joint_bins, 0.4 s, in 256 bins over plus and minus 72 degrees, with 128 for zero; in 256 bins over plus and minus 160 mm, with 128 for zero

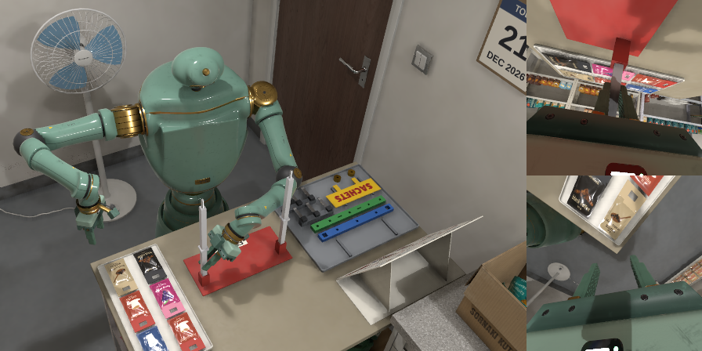R joints 135 83 -119 118 -121 114 -64, 399 -409 175, 0 1 -100, 87 -49 0, 55. L joints 70 7 -57 76 94 -77 -6, 566 -108 108, 11 -70 -71, 99 16 0, 16. Torso joints 278. Base. Camera 1577 -382 1543, -65 29 -70, 34 94 7

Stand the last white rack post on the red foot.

128 128 128 128 128 128 128 127 127 128 128 127 127 129 126 0 128 128 128 128
